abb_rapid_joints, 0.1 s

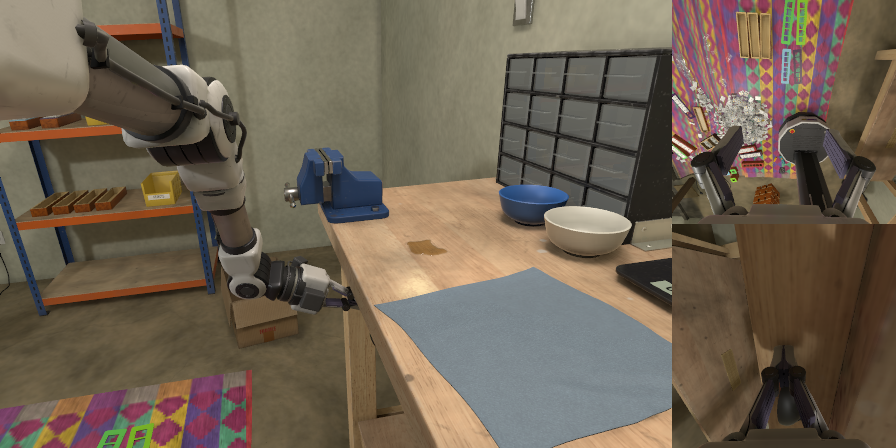R joints 79 11 57 -89 -62 66, 572 -551 762, 0 -91 -41, 0 -41 91, 0. L joints 120 0 68 0 -51 0, 680 248 1001, 0 0 -100, 0 -100 0, 96. Torso joints 719. Camera -106 -397 1190, 92 -15 -36, -18 -98 -5
T_ROB_R: MoveAbsJ [78.6,10.5,56.6,-89.3,-62.1,65.9], vmax, fine, tool0;
T_ROB_R: g_MoveTo 0.0;
T_ROB_L: MoveAbsJ [119.5,0.0,68.1,0.1,-51.3,-0.1], vmax, fine, tool0;
T_ROB_L: g_MoveTo 96.0;
Set_torso [719.3];

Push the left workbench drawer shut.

T_ROB_R: MoveAbsJ [78.3,11.3,56.1,-89.7,-61.6,65.6], vmax, fine, tool0;
T_ROB_R: g_MoveTo 0.8;
T_ROB_L: MoveAbsJ [119.5,-0.1,68.0,0.1,-51.3,0.0], vmax, fine, tool0;
